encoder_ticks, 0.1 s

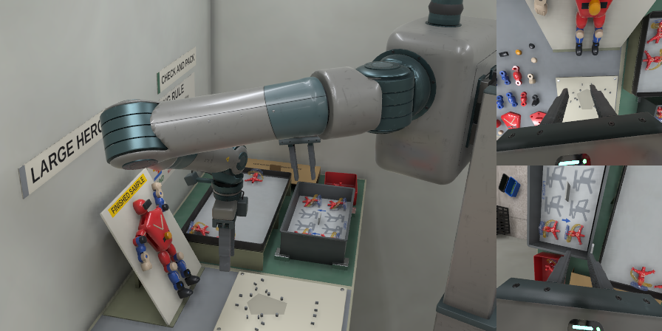R joints 55 50 -78 104 -110 90 -59, 505 -312 116, -16 -6 -98, 91 38 -17, 42. L joints 86 52 -124 133 -119 66 -63, 394 258 151, 0 0 -100, 47 -89 0, 54. Torso joints 888. Base. Camera -278 1175 907, 51 -75 -41, -82 -57 2
2679,2612,1165,3228,802,3067,1372,42,3024,2635,638,3564,689,2798,1327,54,888,0,0,2048

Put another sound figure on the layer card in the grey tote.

2722,2550,1184,3097,793,3034,1272,58,3024,2635,638,3564,688,2798,1327,54,888,0,0,2048
